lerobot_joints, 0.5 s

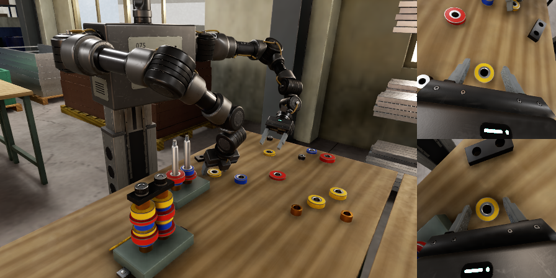R joints 90 -11 -128 85 -34 33 -146, 344 87 19, -53 20 -82, 36 93 0, 72. L joints 79 82 -116 107 -29 30 -146, 371 389 48, 11 -74 -67, -99 -15 0, 70. Torso joints 758. Base. Camera 1010 -574 518, -67 64 -37, 68 73 2
{"right_j1.pos": 90.1, "right_j2.pos": -10.7, "right_j3.pos": -128.1, "right_j4.pos": 85.2, "right_j5.pos": -33.6, "right_j6.pos": 33.3, "right_j7.pos": -146.2, "right_grip.pos": 65, "left_j1.pos": 79.0, "left_j2.pos": 82.2, "left_j3.pos": -116.1, "left_j4.pos": 106.6, "left_j5.pos": -29.3, "left_j6.pos": 30.3, "left_j7.pos": -145.7, "left_grip.pos": 64, "t1.pos": 757.7, "forward.pos": 0.0, "left.pos": 0.0, "turn_left.pos": 0.0}

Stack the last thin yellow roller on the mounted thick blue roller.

{"right_j1.pos": 90.0, "right_j2.pos": -10.7, "right_j3.pos": -128.1, "right_j4.pos": 85.1, "right_j5.pos": -33.6, "right_j6.pos": 33.3, "right_j7.pos": -146.2, "right_grip.pos": 38, "left_j1.pos": 79.0, "left_j2.pos": 82.2, "left_j3.pos": -116.1, "left_j4.pos": 106.6, "left_j5.pos": -29.4, "left_j6.pos": 30.3, "left_j7.pos": -145.7, "left_grip.pos": 64, "t1.pos": 757.7, "forward.pos": 0.0, "left.pos": 0.0, "turn_left.pos": 0.0}
